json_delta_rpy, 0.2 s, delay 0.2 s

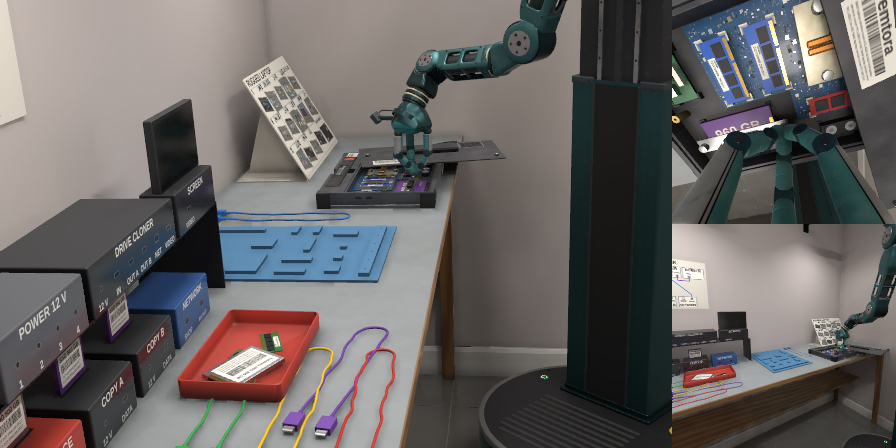R 200 -371 52, -1 0 -100, -99 12 1, 0, tips 0 -7 152, 6 3 154, -5 3 153. Base. Camera 1638 1096 602, -60 -74 -31, -76 64 -6

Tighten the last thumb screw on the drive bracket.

{"arm": {"position": {"x": 0.2, "y": 0.0, "z": 0.7}, "rotation": {"roll": 0.4, "pitch": -0.1, "yaw": 23.2}, "grip": 0.11}}
